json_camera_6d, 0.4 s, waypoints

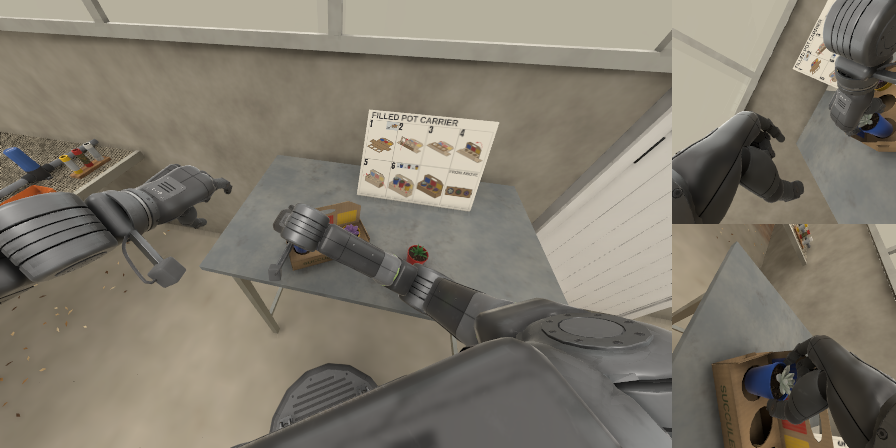R -100 32 619, 25 30 92, -83 -43 36, 33, tips 15 16 125, 15 83 126, 6 45 63, -10 43 56, -22 42 51. L -240 -37 441, -12 14 98, -55 82 -18, 42, tips 15 -8 125, 15 -85 125, 6 -44 74, -10 -40 66, -21 -39 60. Base. Head -19 49. Camera 596, 0 -65 -76
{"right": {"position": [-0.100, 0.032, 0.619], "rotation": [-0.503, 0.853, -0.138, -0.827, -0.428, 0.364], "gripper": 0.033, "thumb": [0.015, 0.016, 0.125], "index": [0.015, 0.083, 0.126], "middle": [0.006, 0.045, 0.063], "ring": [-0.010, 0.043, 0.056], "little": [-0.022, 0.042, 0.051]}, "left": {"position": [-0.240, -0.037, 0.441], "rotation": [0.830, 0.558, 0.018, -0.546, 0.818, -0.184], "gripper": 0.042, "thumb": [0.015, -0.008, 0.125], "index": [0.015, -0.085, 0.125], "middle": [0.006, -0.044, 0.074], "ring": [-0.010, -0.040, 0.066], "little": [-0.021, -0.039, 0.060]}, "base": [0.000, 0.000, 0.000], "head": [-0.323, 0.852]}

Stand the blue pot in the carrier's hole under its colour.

{"right": {"position": [-0.100, 0.049, 0.639], "rotation": [-0.503, 0.853, -0.138, -0.827, -0.428, 0.364], "gripper": 0.018, "thumb": [0.016, 0.029, 0.123], "index": [0.017, 0.069, 0.124], "middle": [0.006, 0.045, 0.063], "ring": [-0.010, 0.043, 0.056], "little": [-0.022, 0.042, 0.050]}, "left": {"position": [-0.239, -0.037, 0.441], "rotation": [0.829, 0.559, 0.020, -0.546, 0.817, -0.184], "gripper": 0.042, "thumb": [0.015, -0.007, 0.125], "index": [0.015, -0.085, 0.125], "middle": [0.006, -0.044, 0.074], "ring": [-0.010, -0.041, 0.066], "little": [-0.021, -0.039, 0.060]}, "base": [0.000, 0.000, 0.000], "head": [-0.323, 0.851]}
